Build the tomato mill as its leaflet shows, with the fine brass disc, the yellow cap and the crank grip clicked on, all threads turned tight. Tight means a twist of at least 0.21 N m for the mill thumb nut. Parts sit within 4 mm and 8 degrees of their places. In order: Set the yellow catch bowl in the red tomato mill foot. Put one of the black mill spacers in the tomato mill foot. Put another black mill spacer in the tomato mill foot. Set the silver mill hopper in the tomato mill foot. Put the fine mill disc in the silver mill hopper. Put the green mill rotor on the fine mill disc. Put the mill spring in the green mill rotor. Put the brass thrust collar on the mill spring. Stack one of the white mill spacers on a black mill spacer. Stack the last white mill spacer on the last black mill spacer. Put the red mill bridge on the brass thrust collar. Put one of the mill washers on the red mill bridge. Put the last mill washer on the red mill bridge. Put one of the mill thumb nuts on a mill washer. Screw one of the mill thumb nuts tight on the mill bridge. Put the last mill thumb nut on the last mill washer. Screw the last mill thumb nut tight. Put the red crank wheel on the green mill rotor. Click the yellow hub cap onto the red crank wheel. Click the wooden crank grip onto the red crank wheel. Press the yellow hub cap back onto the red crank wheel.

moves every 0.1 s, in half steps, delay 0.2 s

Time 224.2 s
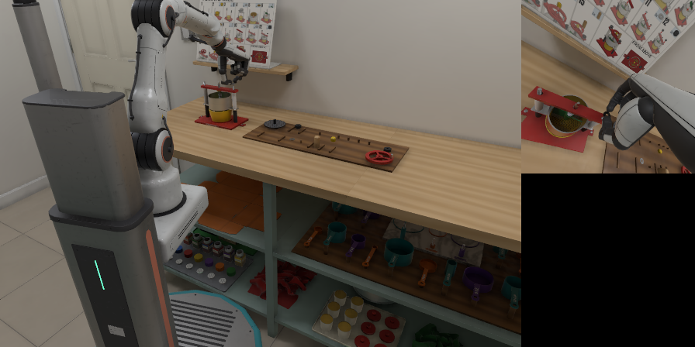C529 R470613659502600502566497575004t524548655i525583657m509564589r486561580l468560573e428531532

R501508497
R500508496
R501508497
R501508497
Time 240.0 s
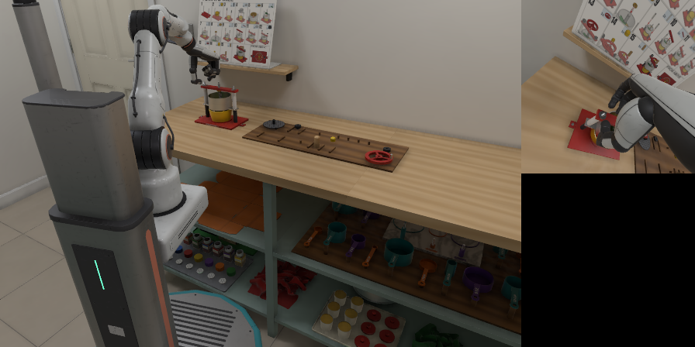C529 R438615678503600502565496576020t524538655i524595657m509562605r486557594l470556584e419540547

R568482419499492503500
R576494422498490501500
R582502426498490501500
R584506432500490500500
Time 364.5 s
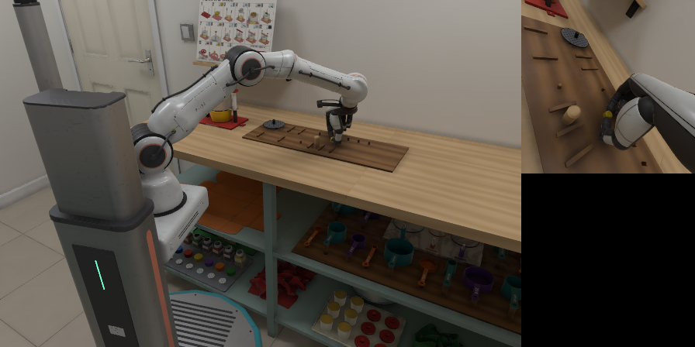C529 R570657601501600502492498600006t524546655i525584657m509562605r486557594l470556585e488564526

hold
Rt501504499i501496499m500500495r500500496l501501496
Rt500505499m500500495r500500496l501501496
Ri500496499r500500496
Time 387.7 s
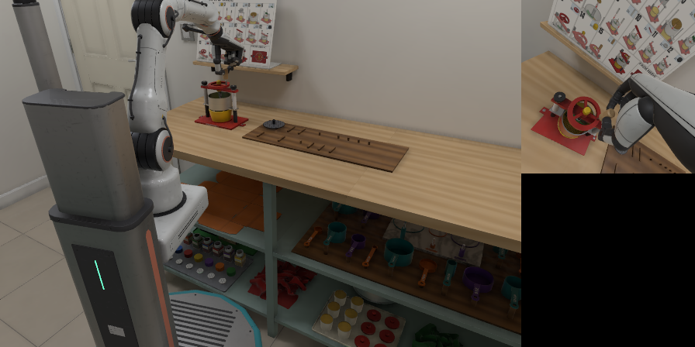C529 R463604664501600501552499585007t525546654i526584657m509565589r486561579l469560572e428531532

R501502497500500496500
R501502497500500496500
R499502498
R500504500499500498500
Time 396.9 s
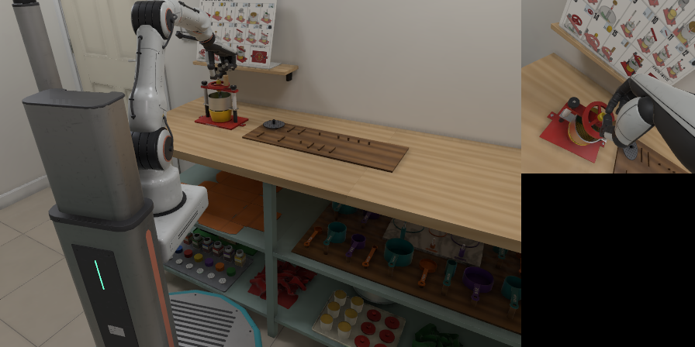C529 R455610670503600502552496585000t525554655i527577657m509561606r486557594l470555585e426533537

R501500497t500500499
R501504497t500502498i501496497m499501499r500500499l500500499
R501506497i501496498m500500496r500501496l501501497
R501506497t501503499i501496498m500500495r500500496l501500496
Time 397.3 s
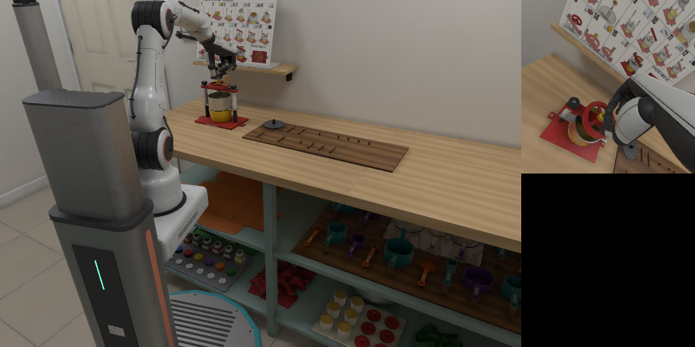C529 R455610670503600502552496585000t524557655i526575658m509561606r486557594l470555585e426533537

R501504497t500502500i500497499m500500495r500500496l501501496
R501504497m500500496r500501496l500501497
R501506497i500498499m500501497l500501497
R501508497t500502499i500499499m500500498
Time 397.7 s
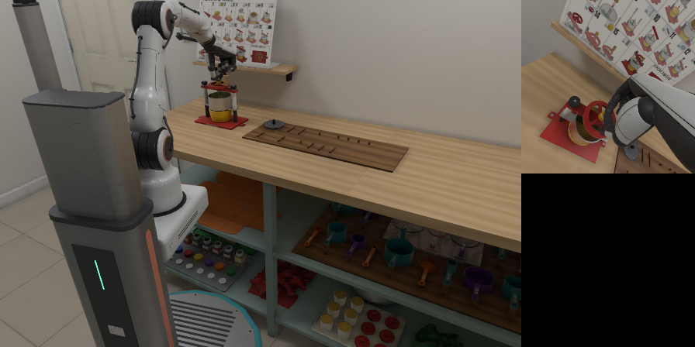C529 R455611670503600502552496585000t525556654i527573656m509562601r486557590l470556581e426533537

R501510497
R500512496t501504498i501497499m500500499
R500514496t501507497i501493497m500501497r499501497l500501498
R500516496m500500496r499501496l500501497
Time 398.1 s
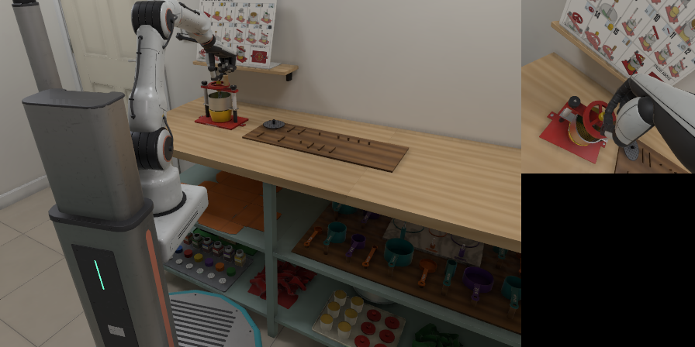C529 R456612670503600503552496585000t524556654i527573655m509562598r486558587l470557578e426533537

R501518497m500500496l500501497
R500522496i501494498m500500496r500501496l500501497
R498524496m500501496l500501497
R498524496r500502497
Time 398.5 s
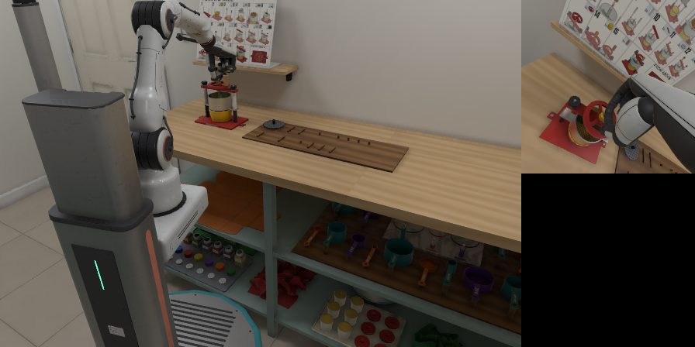C529 R456612670503600503552496585000t524557653i527572654m509562594r486559583l469558575e426533537

R498526496m500501498
R498528496
R498530496
hold
hold
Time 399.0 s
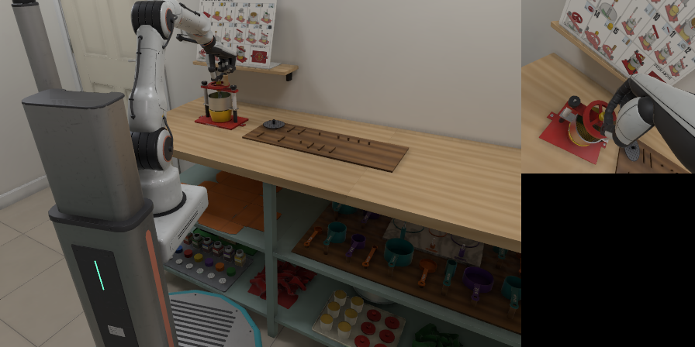C529 R456613670503600504552495585000t524557653i527572654m510564589r486561580l469559572e426533537

R498522496t501505500i500497502m500500501r500500501l500500501
R498516496t499491513i497512512m499501504r500499502l500500504
R498510496t498474520i495530519m499498508r500497509l501498505
R500504496t498464521i495538520m499498513r500498507l502496510
R500498496t498460516i496535513
R497486493t497459512i499514504m500500508r500500503
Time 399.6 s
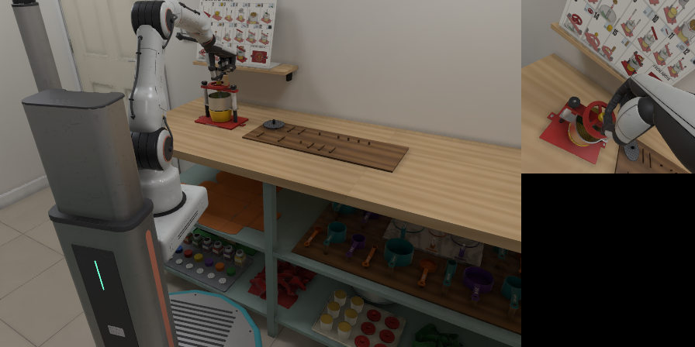C529 R455611670503600504552495585000t524556660i525579663m509564593r486559583l468559576e426533537

R493472488t497473504r500500503l500500503
R490438482t499493500r500500503
R479434461t500505499i500499500r500500503
R467438442t499507500
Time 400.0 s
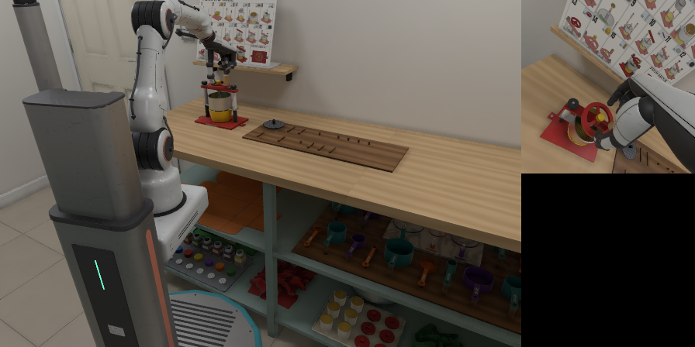C529 R455607670503600502552497585052t522514676i521613677m509562605r486558590l470555584e426533536

R456446427t499506500r500499502
R450456417t499503500
R451472414t501501500
R453484420r500500501
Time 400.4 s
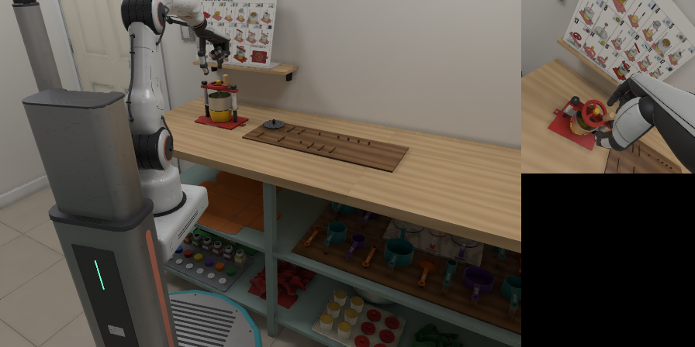C529 R449594659503600503552496585046t521520676i521612677m509562606r486558593l469555585e423527523

R462498436t499500500
R474506454t499500500
R488508477
R497504493
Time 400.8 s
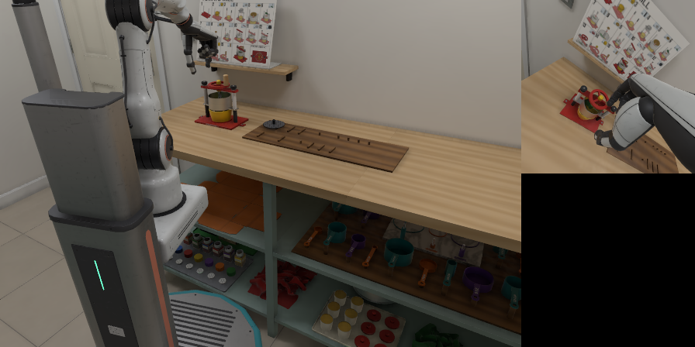C529 R439590643504600504552495585045t521521676i521612677m509562606r486557594l469555585e420523507

hold
hold
hold
hold
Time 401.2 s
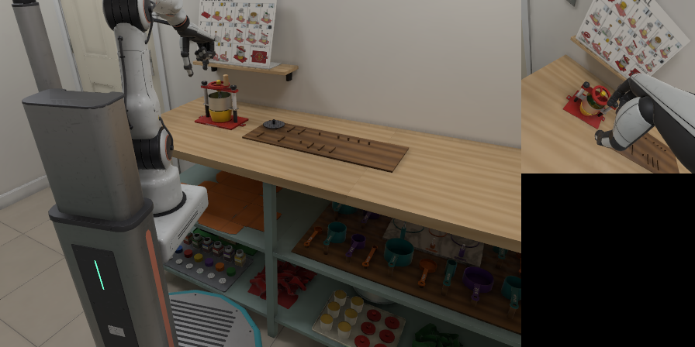C529 R437591640503600503552496585045t520521676i521612677m509562606r486557594l470555585e420523505

hold
hold
hold
hold
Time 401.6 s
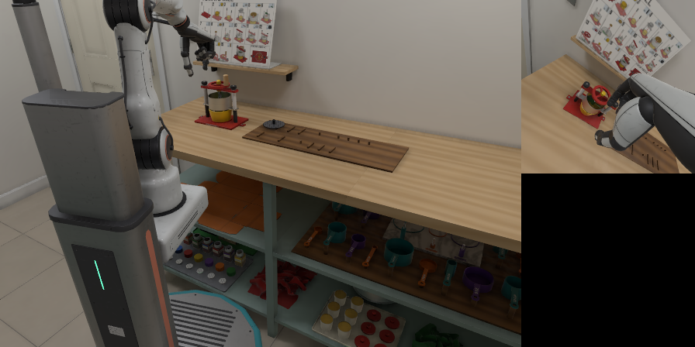C529 R437591640503600502552496585045t520521676i521612677m509562606r486557594l470555585e420523505

hold
hold
hold
hold
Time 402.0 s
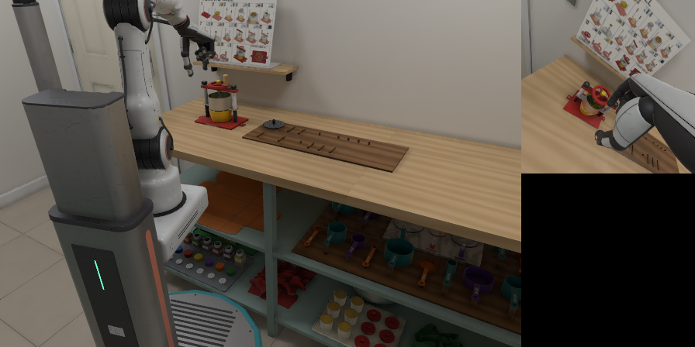C529 R437591640503600502552496585045t520521676i521612677m509562606r486557594l470555585e420523505

done
